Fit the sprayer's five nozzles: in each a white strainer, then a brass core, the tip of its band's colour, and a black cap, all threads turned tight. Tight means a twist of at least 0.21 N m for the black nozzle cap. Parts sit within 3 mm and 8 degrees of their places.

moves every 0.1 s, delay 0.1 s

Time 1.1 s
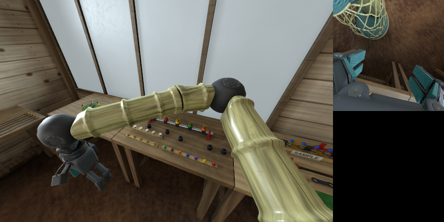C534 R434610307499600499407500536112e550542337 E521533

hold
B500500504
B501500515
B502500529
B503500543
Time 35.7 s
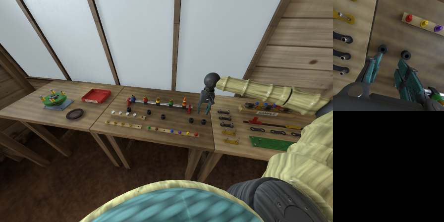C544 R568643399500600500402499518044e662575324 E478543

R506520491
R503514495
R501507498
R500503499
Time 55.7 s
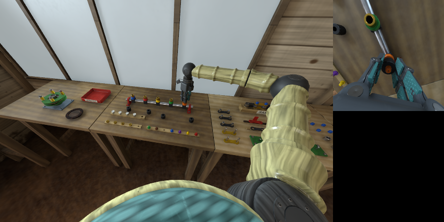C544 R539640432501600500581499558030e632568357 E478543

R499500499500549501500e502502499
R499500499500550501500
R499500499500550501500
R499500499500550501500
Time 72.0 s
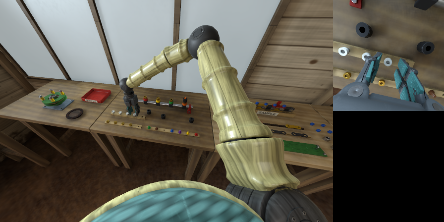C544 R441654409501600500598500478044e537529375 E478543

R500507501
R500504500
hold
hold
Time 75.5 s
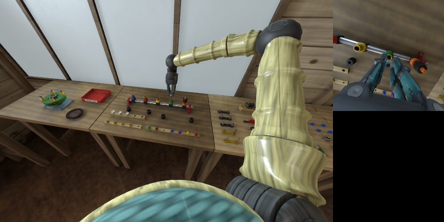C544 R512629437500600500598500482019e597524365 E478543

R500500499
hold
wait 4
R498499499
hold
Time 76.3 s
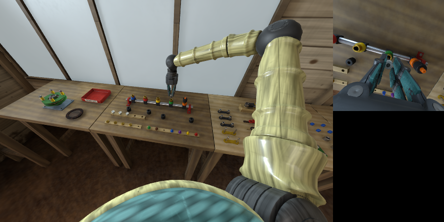C544 R512629437500600500598500482019e597525365 E478543

hold
hold
R501504501
R501508502
R501511501
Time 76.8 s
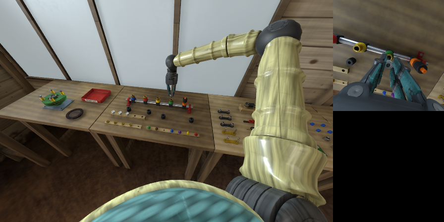C544 R512629437500600500598500482019e597525365 E478543

R500512501
R500513500
R499514500
R499513500
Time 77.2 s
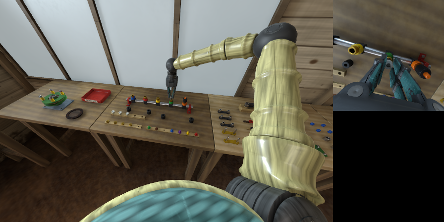C544 R512635438500600499598499482019e596527366 E478543

R500510500
R500507499501500501500
R500504499
hold
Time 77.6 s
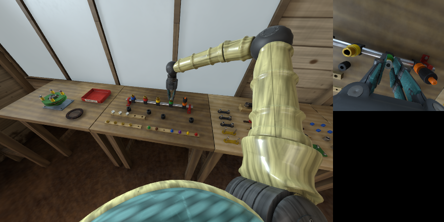C544 R512640438500600500598500482019e596529367 E478543

R499500500
hold
hold
R500500500500500500525
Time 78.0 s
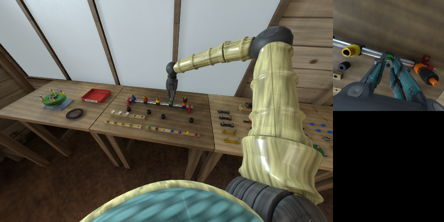C544 R512640437500600500598500482019e596529367 E478543

R500499500
hold
R499497499
R499494499
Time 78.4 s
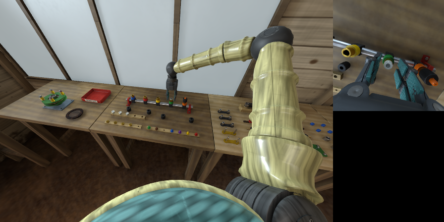C544 R512640438500600500598500482044e596529367 E478543

R498490498
R488486491
R476484484
R466486477
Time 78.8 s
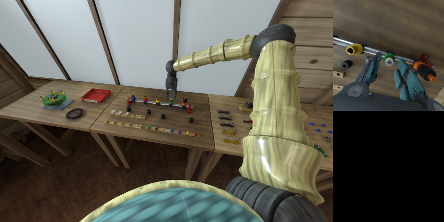C544 R510636436500600500598500482044e595527366 E478543

R460492472
R457497471
R457501471
R458503472
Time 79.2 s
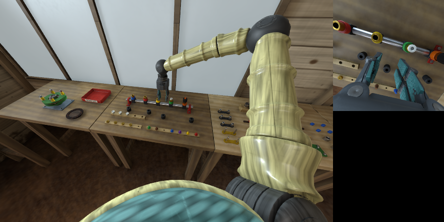C544 R494632425500600501598500482044e586521367 E478543

R458505472
R458507471
R458509471
R458511472500500500500
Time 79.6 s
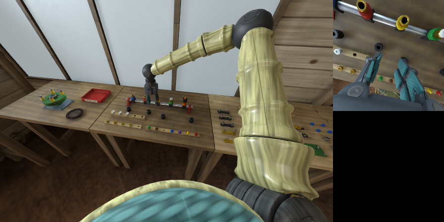C544 R475634413500600500598500482044e572518369 E478543

R458512472
R459514472
R460517472
R461520474
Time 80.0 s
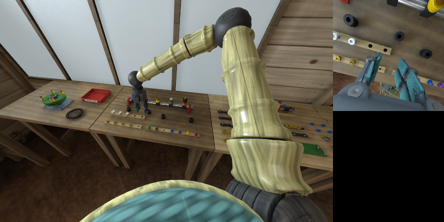C544 R457640400500600501598500482044e555518371 E478543

R463522476
R470523479
R477521484500500500500
R486516490
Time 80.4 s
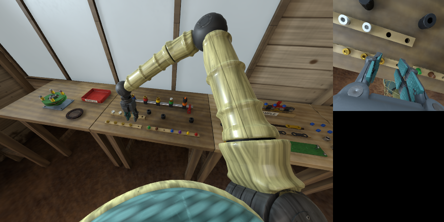C544 R441649390500600500598500482044e539521372 E478543

R492512495
R497507498
R499503499
R500501500
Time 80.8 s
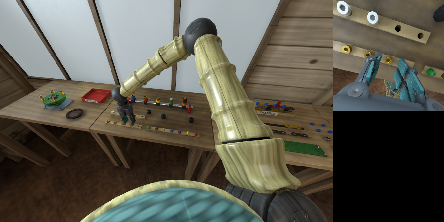C544 R437655387501600500598500482044e532524372 E478543

hold
hold
R500500499
hold
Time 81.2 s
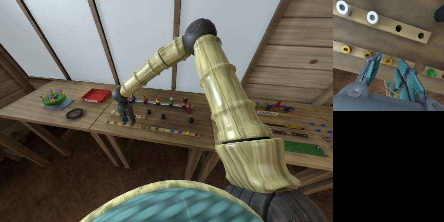C544 R437656387500600500598500482044e532525373 E478543

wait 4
R500500500
hold
hold
R500503501
R500506501
R500510501
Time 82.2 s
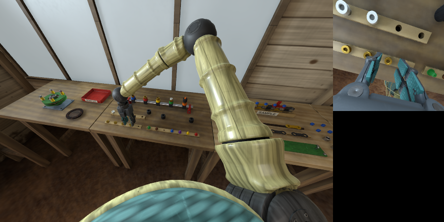C544 R437656387500600500598500482044e532525373 E478543

R500511501
R500508500
R499504500
hold
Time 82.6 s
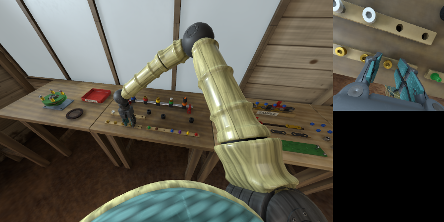C544 R437660387500600500598500482044e531527373 E478543

hold
R500500500500500500470
hold
hold
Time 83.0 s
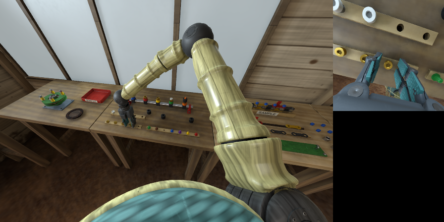C544 R437661387500600500598500482043e531528374 E478543

R500500499
hold
hold
R500495500
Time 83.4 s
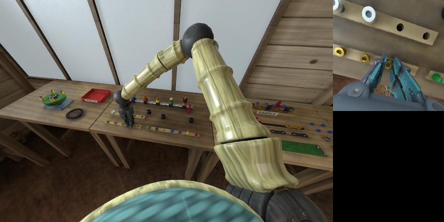C544 R437661387500600500598500482019e531528374 E478543

R501488500
R507478504
R514470509
R523465515
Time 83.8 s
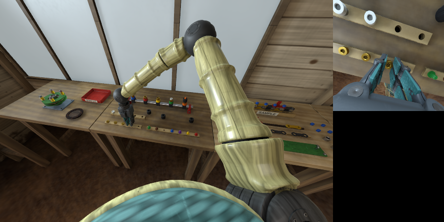C544 R438656388500600501598500482019e534525373 E478543

R531466520
R536470524
R538475525
R539479526
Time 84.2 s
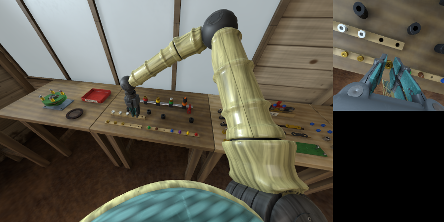C544 R451641397500600500598500482019e550518371 E478543

R540481527
R542485527
R542487528500500500500
R542490529
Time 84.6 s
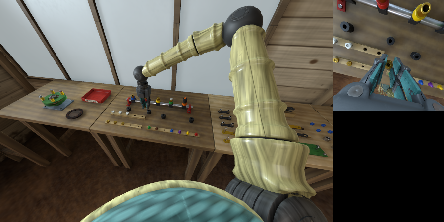C544 R469633408500600500598500482019e567517369 E478543

R542492529
R543494529
R543496529
R543499529
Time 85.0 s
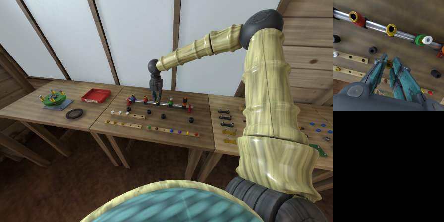C544 R488630421500600500598500482019e583519367 E478543

R541502528
R536506524
R529508519
R519507513
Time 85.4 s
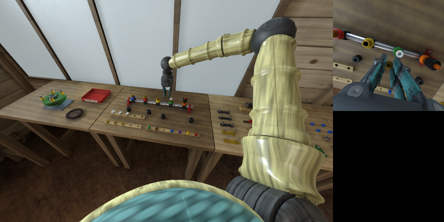C544 R506631433500600500598500482019e594524366 E478543

R511506507
R505504503
R502502501
hold
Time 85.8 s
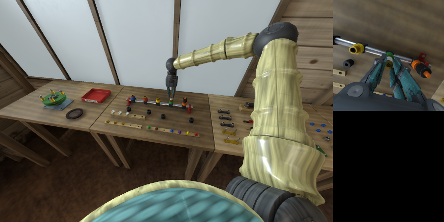C544 R512634437500600500598500482019e596526366 E478543

R500501500
hold
hold
R499499499
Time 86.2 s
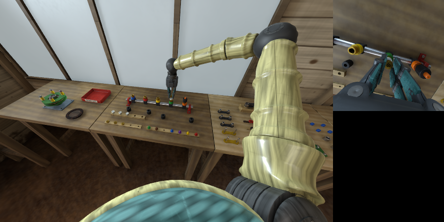C544 R512634437500600500598500482019e596527366 E478543

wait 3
R500503500
R500506499
R499507499
R499506500
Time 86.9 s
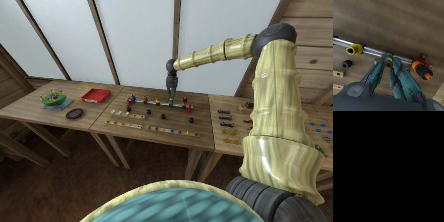C544 R512636437500600500598500482019e596527366 E478543

R500505500
R500503499
hold
hold
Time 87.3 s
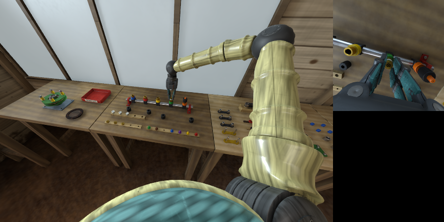C544 R512638437500600500598500482019e596528367 E478543

R499500500
hold
hold
R500500499500500500525
